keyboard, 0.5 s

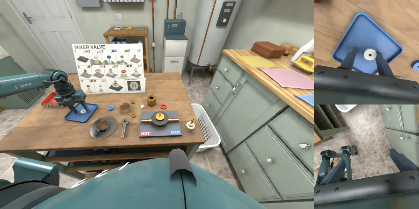R 480 214 123, 0 100 0, 99 0 -17, 110. L -423 446 391, 0 100 -1, 97 0 26, 49. Base. Head 10 46. Camera 469, 0 72 70, 100 0 0

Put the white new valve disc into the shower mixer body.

L> f2 x40
